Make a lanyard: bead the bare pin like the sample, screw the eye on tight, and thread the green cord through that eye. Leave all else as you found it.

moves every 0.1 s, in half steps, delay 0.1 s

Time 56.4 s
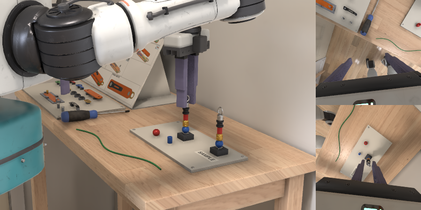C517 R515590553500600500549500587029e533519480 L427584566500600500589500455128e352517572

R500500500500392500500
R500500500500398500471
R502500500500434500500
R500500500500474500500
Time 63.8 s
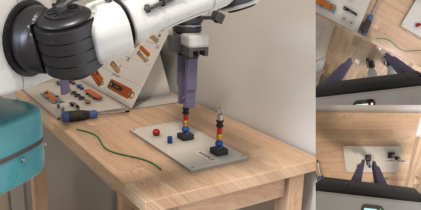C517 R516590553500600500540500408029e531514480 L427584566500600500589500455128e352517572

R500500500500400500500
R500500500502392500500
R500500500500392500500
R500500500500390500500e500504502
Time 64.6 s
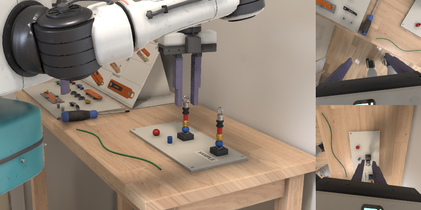C517 R515590553500600500591500542029e532518480 L427584566500600500589500455128e352517572

R500500500500392500500e500500500
R500500500500390500500
R500500500500390500500
R500500500500390500500
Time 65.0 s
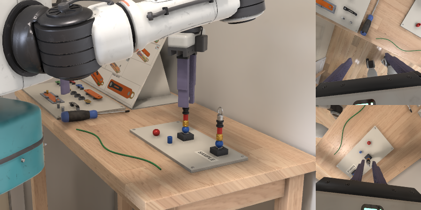C517 R515590553500600500530500595029e533519480 L427584566500600500589500455128e352517572

R500500500500398500471
R500500500500436500500
R500500500500474500500
hold
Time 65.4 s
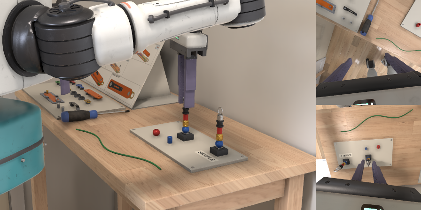C517 R515590553500600500471500596029e533521480 L427584566500600500589500455128e352517572

R500500500500504500500
R500500500500530500500
R500500500500562500500
R500500500500588500500e498490500
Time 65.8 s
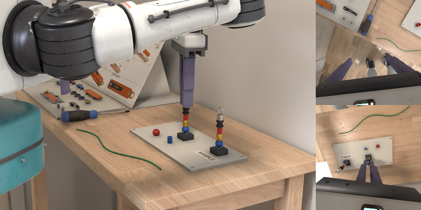C517 R515590553500600500485500599013e533521480 L427584566500600500589500455128e352517572

R500500500500602500500
R500500500500608500500
R500500500500610500500
R500500500500610500500
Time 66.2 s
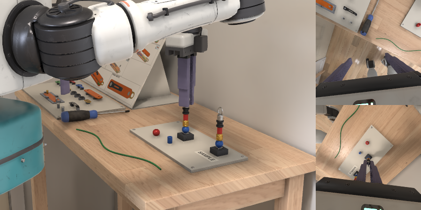C517 R515590553500600500559500581013e533519480 L427584566500600500589500455128e352517572

R500500500500610500500e498488498
R500500500500610500500
R500500502500604500500
R500500502500570500500
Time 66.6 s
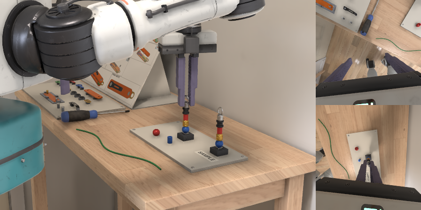C517 R515590553500600500599500512013e532518480 L427584566500600500589500455128e352517572

R502500500500534500500
hold
hold
R502500500500504498519
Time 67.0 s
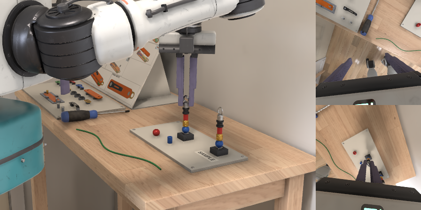C517 R515590553500600500599500489013e532517480 L427584566500600500589500455128e352517572

hold
hold
hold
hold
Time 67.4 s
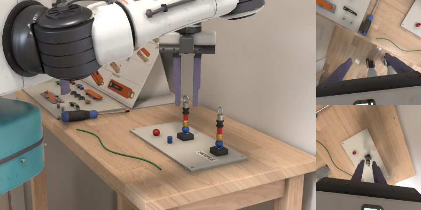C517 R516590553500600500599500488033e532517480 L427584566500600500589500455128e352517572

R498500500
hold
hold
hold
R500478500500498500488
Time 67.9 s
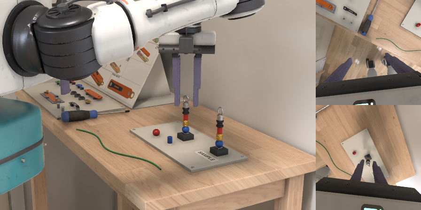C517 R516590553500600500599500487033e532517480 L427584566500600500589500455128e352517572

R494456500500496500500
R466452504500492500500
R436464508500486500500
R412480512500484500500e474478530
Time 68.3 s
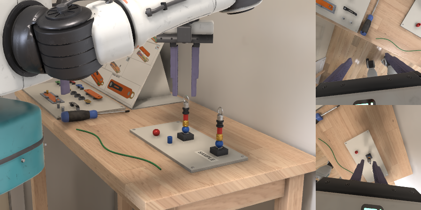C517 R512582553500600500600500491029e531514480 L427584566500600500589500455128e352517572

R400494511500482500500
R396500511500482502500
R394500511500482502500
R396500511500482500500
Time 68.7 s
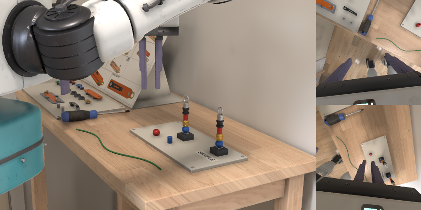C517 R491580556500600500600500504021e524511488 L427584566500600500589500455128e352517572

R396502513500480500500
R400514511500480502500
R412530510500480502500
R444562508500480500500
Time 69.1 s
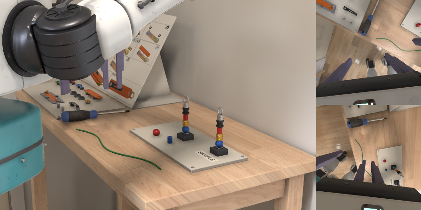C517 R468581558500600500598500519021e514510499 L427584566500600500589500455128e352517572

R478590504500480500500e490538520
R490604496500480500500
R496598496500482496500
R498576496502486494500
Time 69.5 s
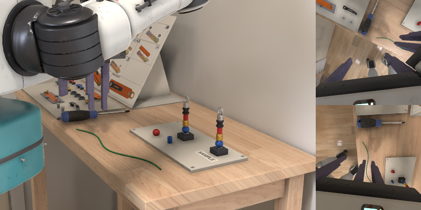C517 R461597560497600499595503533021e511518503 L426585566500600501589500454127e351518572

R498550496502490492500
R498528494
R498514496502496492500
hold
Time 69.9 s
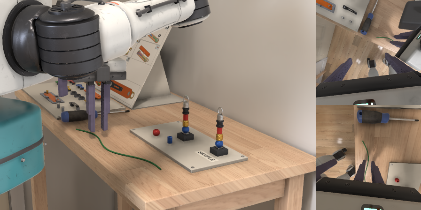C517 R461608559497600499592503538021e511524505 L426585566498600500588501453127e352517572

hold
R498514496
R498524496
R500528496502496490500
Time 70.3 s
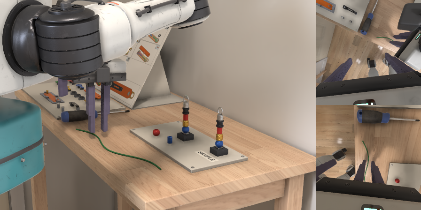C517 R461609560497600499592503538021e511525505 L426585566498600500588502453127e352517572

R500526496502496490480
R498518494
hold
hold
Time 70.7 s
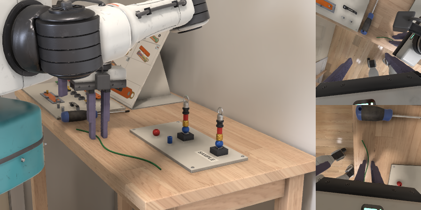C517 R461613559497600499592503539008e511527505 L426585566499600500589501454127e352517572

hold
hold
R498488496500504494500
R502470494500512494500
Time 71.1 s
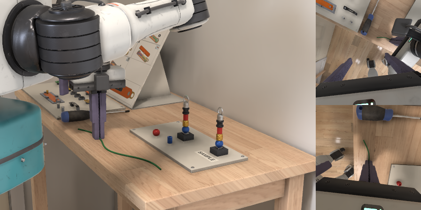C517 R461613559499600500592501540002e511526505 L426584566499600500589501454127e352517572

R512452492504526494500
R524446484506542496500
R542454474508554496500
R552464468512558496500
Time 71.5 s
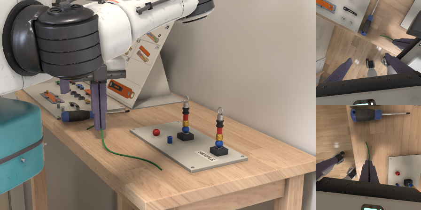C517 R464605557502600503598498522002e514521502 L427584566501600500589499455128e351517572

R556470464514560498500e542462446
R558472462512560498500
R556472462512562496500
R558474464512562496500
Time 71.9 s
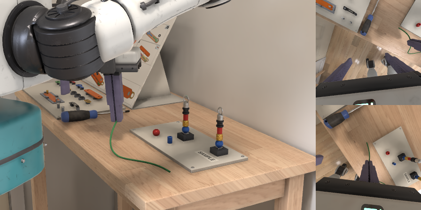C517 R476598549507599512597496477002e523513490 L427584566500600500589500455128e352517572

R556474464514560496500
R556472462514560496500
R554474462512556498500
R548478468510550498500
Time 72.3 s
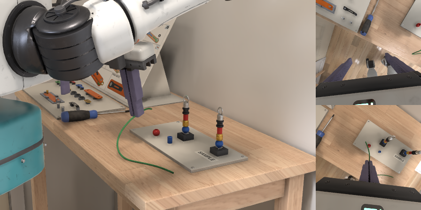C517 R488592541516597517576499435002e530508479 L427584566500600500589500455128e352517572

R536484476506538498500
R522488484504526498500e504490484
R510494492e498488494
R504500498500504498500e498494500
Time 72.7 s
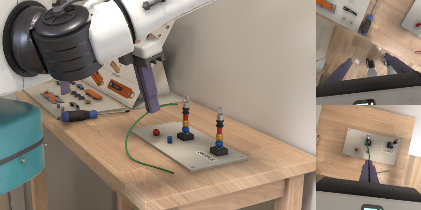C517 R496588535522596518554503416002e533507471 L427584566500600500589500455128e352517572

hold
hold
hold
R502492500
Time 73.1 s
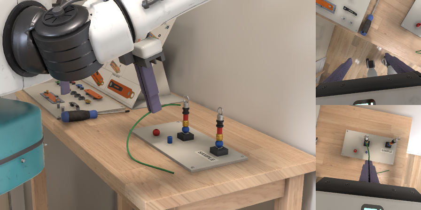C517 R497588535523596517552503415002e533506471 L427584566500600500589500455128e352517572

R508486502
R510484502502500502500
R508488500
hold
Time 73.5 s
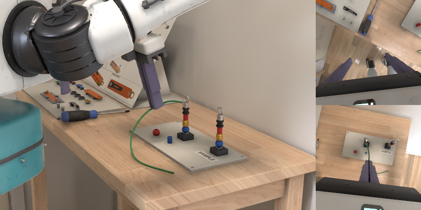C517 R498585535523596518552503415002e533505470 L427584566500600500589500455128e352517572

R502498500
hold
R500500500
hold
R498498502
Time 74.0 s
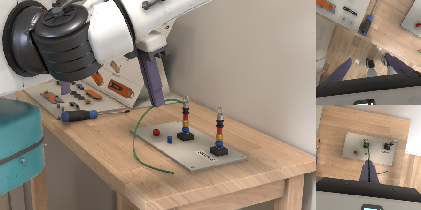C517 R499584535523596518552504415002e533505469 L427584566500600500589500455128e352517572

R498494506
R498492506
R498496504
hold
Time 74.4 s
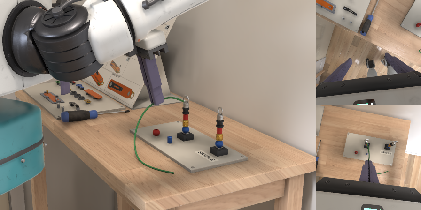C517 R498583536523596518552504415002e533505470 L427584566500600500589500455128e352517572

R500500500
hold
R502498502
R504494506
R506494510
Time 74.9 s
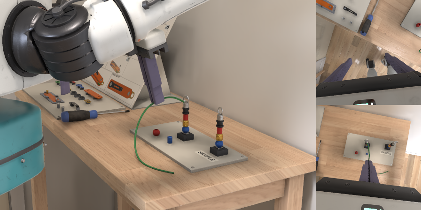C517 R499583537523596518552504415002e533505470 L427584566500600500589500455128e352517572

R508498510
R512504512
R514508514
R516512518502498496500
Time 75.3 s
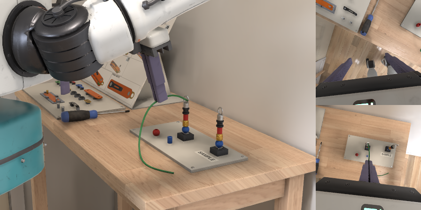C517 R501583539522596518552504415002e533505470 L427584566500600500589500455128e352517572

R520516520506494492500
R522518520506492488500
R522516520506490486500
R524514522508490486500
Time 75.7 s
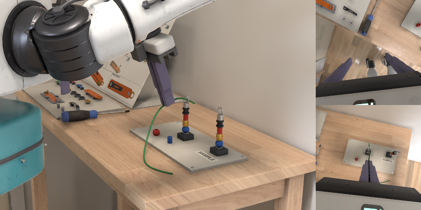C517 R505586544528593522556503417002e533507472 L427584566500600500589500455128e352517572

R526510522508490486500
R526506524506492486500e496496508
R524500522506492486500
R518496516506494488500
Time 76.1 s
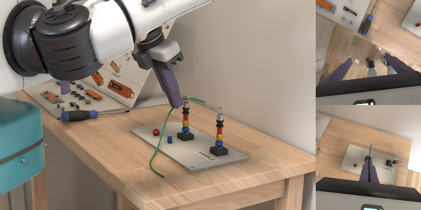C517 R511588549536589529562501422002e532507473 L427584566500600500589500455128e352517572

R510498506
hold
hold
hold
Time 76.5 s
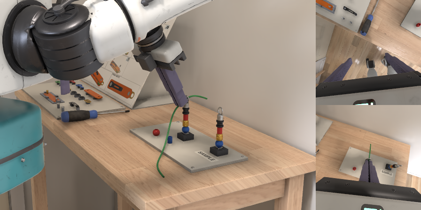C517 R513588550539587532564500423002e532507474 L427584566500600500589500455128e352517572

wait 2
R500500502500500500540
R500500502500500500540
R500500500500500500540
R500500498500500500529
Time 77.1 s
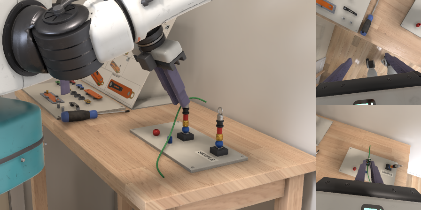C517 R513588550539587532563500423028e532507474 L427584566500600500589500455128e352517572

hold
R500500500
hold
hold
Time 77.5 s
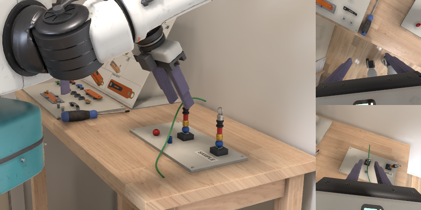C517 R513588550539587532563500423046e532507473 L427584566500600500589500455128e352517572

hold
hold
R506502506492500510500
R512502512482500520500
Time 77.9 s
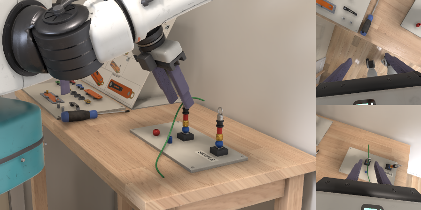C517 R513588550538587531564500423046e532507474 L427584566500600500589500455128e352517572

R518502516476500528500
R518502518474500532500
R518500518474500534500
R518498518474498532500
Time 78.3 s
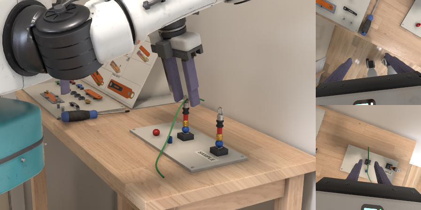C517 R517588554517598513563499423046e532510475 L427584566500600500589500455128e352517572

R514498514480498526500
R508500510488500518460
R504498504494500508460
R502498500498500500460
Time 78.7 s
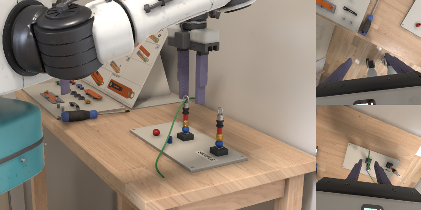C517 R519588557499600500564500423046e530514482 L427584566500600500589500455128e352517572

R502500500502500498460
R502500500502500500479
R502500500
hold
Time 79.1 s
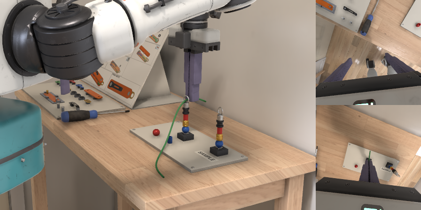C517 R519588557499600500564500423002e530515482 L427584566500600500589500455128e352517572

hold
R508492506
R516486514
R522486518
R526490522500500498500
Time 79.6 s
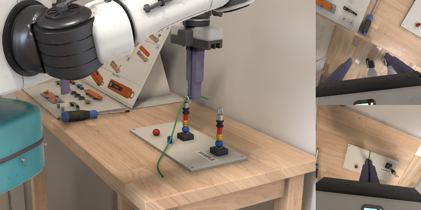C517 R521586558499600500564500423002e529514483 L427584566500600500589500455128e352517572

R534496526
R540506528
R536524524
R524538518
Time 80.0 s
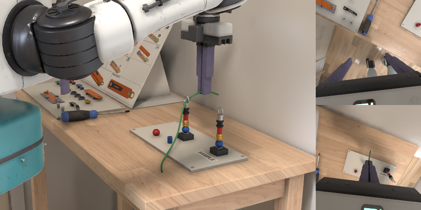C517 R528586563500600500564500423002e526516489 L427584566500600500589500455128e352517572

R512546510
R504548502
R500544500
R498534498
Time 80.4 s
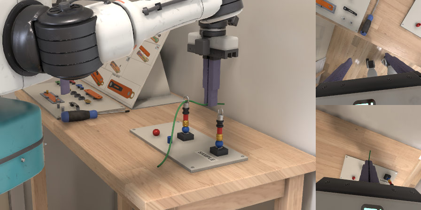C517 R531595566500600500564500423002e525521491 L427584566500600500589500455128e352517572

R498518500
hold
hold
hold
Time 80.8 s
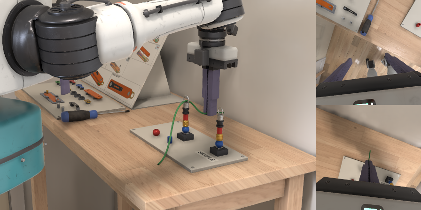C517 R531600566500600500564500423002e525523491 L427584566500600500589500455128e352517572

R500498500500500500538
hold
hold
hold
hold
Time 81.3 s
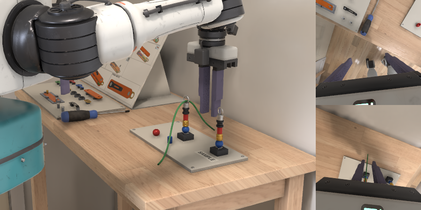C517 R531599566500600500564500423039e525523491 L427584566500600500589500455128e352517572

hold
R500490500
R500468500
R500444500
